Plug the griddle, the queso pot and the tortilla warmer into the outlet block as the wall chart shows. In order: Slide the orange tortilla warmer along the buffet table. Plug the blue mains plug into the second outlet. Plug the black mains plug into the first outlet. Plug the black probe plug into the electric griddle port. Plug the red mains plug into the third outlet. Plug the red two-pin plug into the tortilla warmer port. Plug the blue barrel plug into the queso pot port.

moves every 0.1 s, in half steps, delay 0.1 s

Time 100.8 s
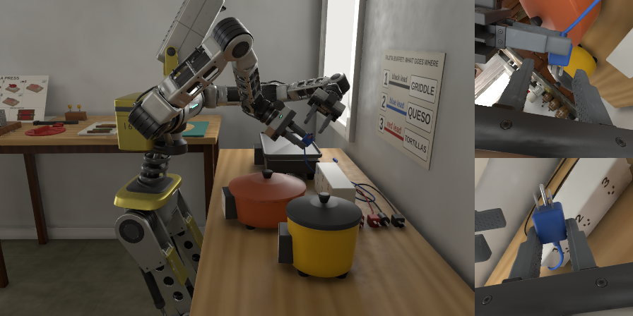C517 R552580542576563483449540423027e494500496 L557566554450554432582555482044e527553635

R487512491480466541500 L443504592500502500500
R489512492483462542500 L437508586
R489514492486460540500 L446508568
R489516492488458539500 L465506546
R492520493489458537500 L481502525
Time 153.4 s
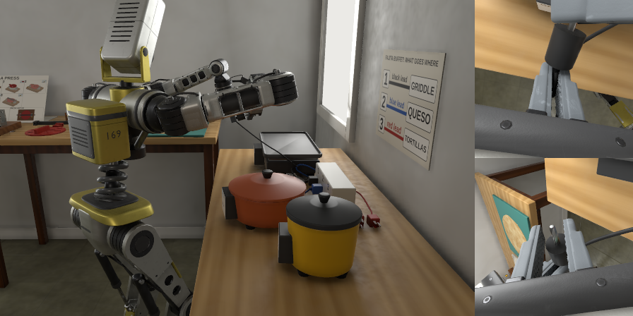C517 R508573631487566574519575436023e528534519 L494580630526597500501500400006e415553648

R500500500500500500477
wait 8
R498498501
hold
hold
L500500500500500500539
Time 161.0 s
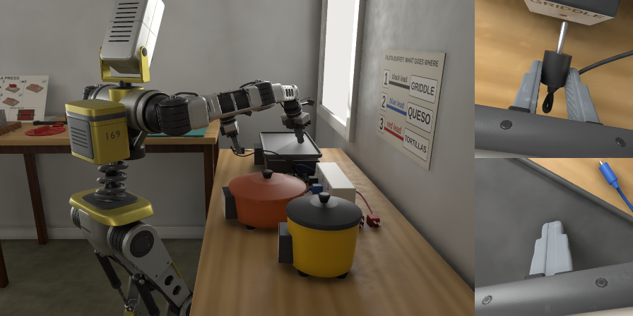C517 R562602631528593523565500424000e516544554 L499614630529596500499501400026e414571646

L505514502
hold
L501504502498500501500
hold
hold
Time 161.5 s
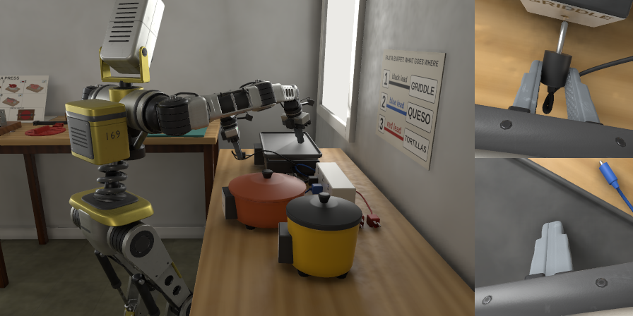C517 R562602631528593523565500424000e516544554 L500617630529596500499500400026e414572646

hold
hold
L504502503
L504502505
hold
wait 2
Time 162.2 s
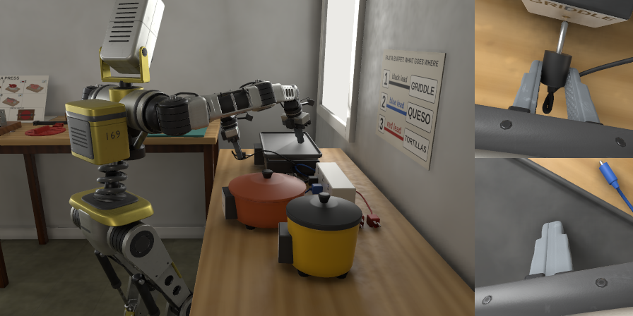C517 R562602631528593523565500424000e516544554 L500617630529596499499500400026e414572645

L509502500
L516502501
L521502501
L519502502
L513502500
hold
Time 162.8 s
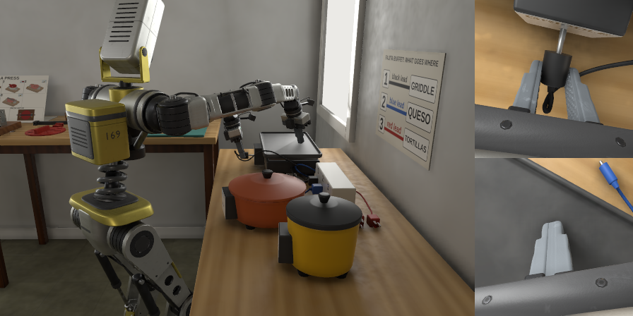C517 R562602631528593523565500424000e516544554 L503617630529596499499500400026e417572643

hold
L510502502
L519502502499500498500
L525502501501500497500
L528502502501500497500
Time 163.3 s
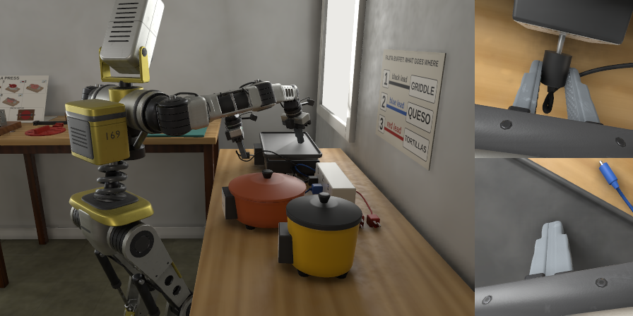C517 R562602631528593523565500424000e516544554 L505617630529596499499500400026e419571642

R500528500 L530502501500500496500
L532504502
R498530501 L534504501500500491500
hold
L516502501500500496500
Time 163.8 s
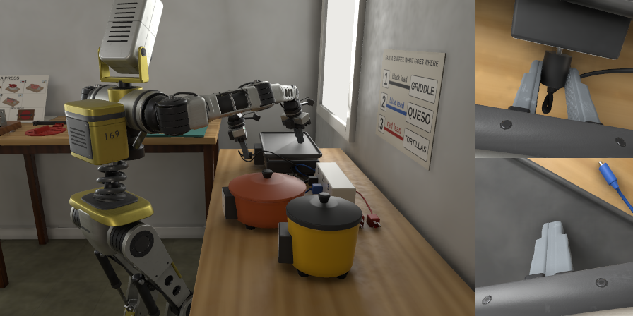C517 R562602631528593523565500424000e516544554 L507617630528596500499500400026e421571640

R499528498 L507502501499500498500
L505502502
hold
hold
L513502500500500496500
L521504501501500493500e502496499
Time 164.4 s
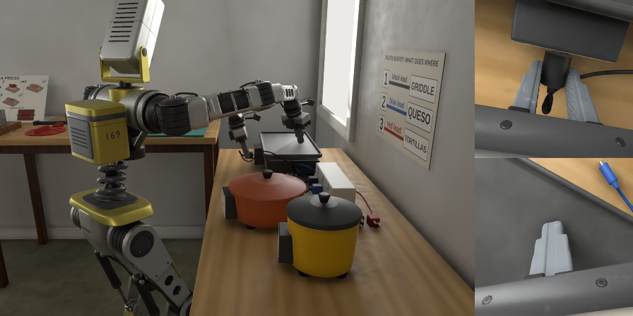C517 R562602631528593523565500424000e516544554 L507617630528596500499500400026e421571641

R499530498 L522504500499500489500
L522504500500500487500
L522504500500496491500
L524504499498494496500
L524502499498498501500
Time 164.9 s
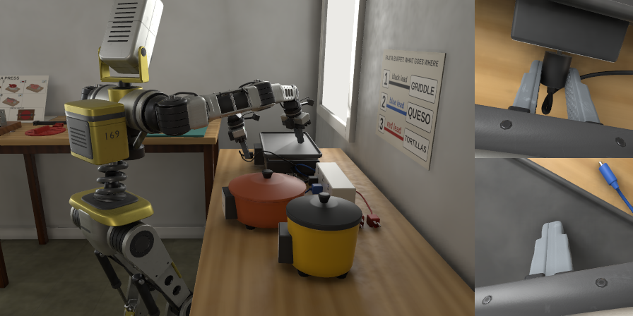C517 R562602631528593524565500424000e516544554 L508617630530595500501500400026e421570641

L521502503499504503500
L519504502501508497500
L519504502500508491500
R499532498 L519506502501504488500
L521506501500500487500
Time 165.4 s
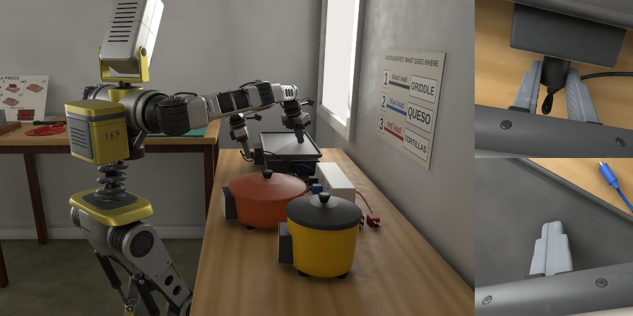C517 R562602631528593524565500424000e516544554 L509617630529596499498500400026e422570640

L521504501498498492500
L521504501499500498500
L514504502500500500500
R499530498 L507504501500500500500
L501504502500500500500
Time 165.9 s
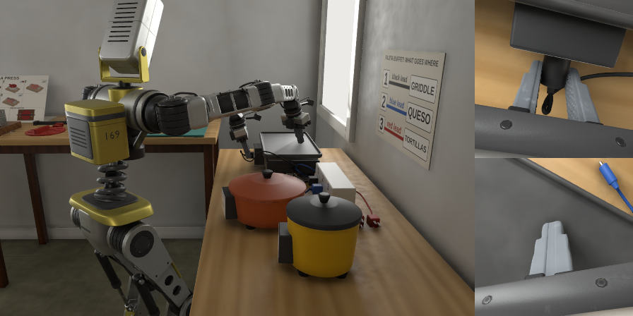C517 R562602631528593524565500424000e516544554 L509617630530595500499500400026e422570640

R499528498 L496504502499500503500
hold
L496504500
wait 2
L496504502499500503518
hold
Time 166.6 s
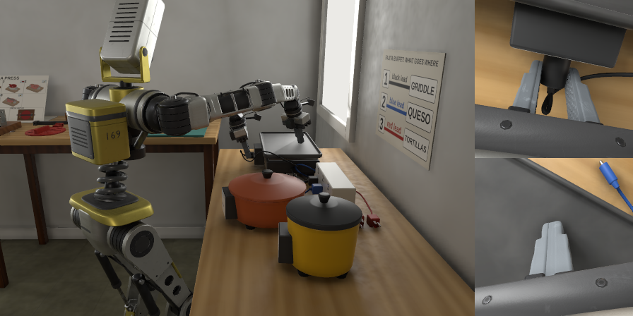C517 R562602631528593523565500424000e516544554 L509617630530595500499500400029e421570641

L498502501
hold
R499526498 L503502501
R499518498 L501494502
R499504498 L499484503
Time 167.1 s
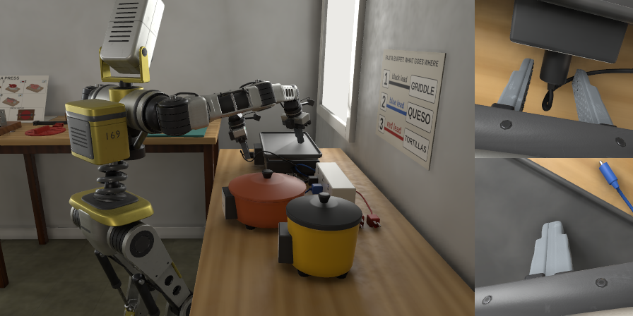C517 R562602631528593523565500424000e516544554 L508617630529596500499500400044e421570641

R500476500498500501500 L492462502
R500446500502500499500 L485438501501500497500
R498426501 L478420500
R498428501 L476418501
R499448503 L480436501e492462515
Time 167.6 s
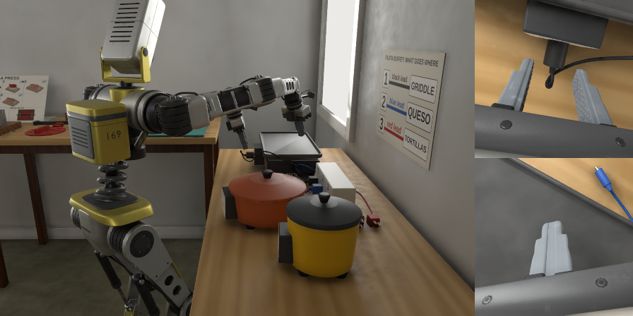C517 R562590631528593524565500424000e516538553 L504602630530595500499500400044e418564645

R501468502 L487460502e492472511
R502486499 L494482501e499490503
R502496499502500499500
hold
hold
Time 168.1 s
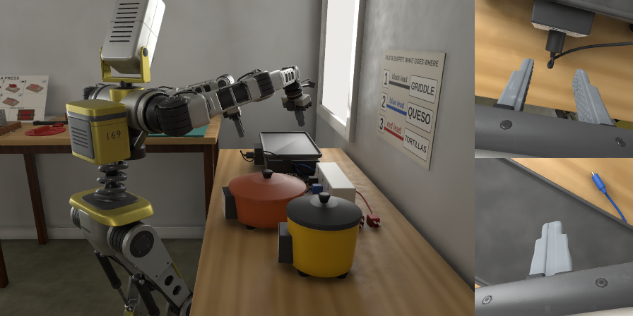C517 R562584631528593524565500424000e515536553 L502594631530595500499500400044e417560646

hold
hold
L499502498
hold
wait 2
R491496491 L500486500
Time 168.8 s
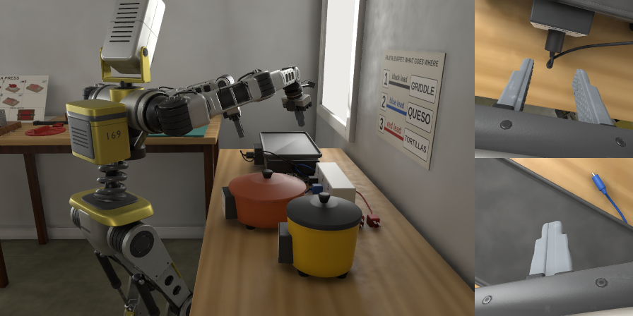C517 R562584631528593524565500424000e515536553 L501594630530595500499500400044e417560646

R479488479 L500470500
R462474458e526456434 L499462498
R449468445 L499466498
R452470448 L500480500
R465480464
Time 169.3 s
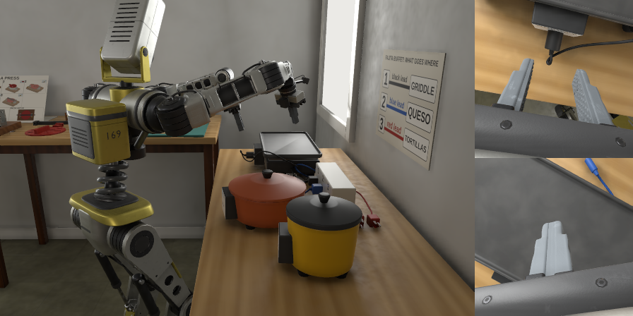C517 R552578621528593524565500424000e521527537 L501586630530595500499500400044e418556646

R482490482498500501500
hold
R500500500
hold
B500500499
B499500493
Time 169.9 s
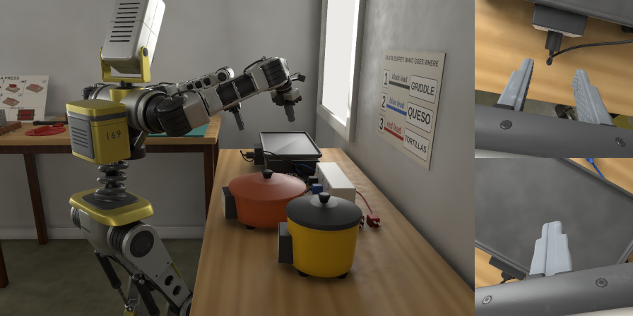C517 R550577618528593524565500424000e521525534 L502587630530595500499500400044e418556646

B497500481
R501500497 L501500497 B495500467
B492500454
R503500496 L501500497 B490500444
B489501435
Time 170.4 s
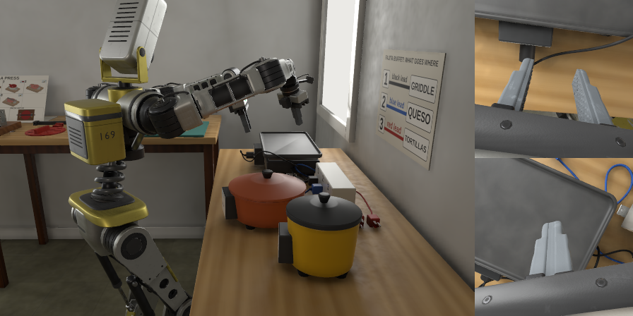C517 R557577596531593520554500416000e518525517 L511587614530595496486500401044e430556641

L501500497 B488501429
R500500500 B488501425
R499500498 B488501424
B488501426
B488501431
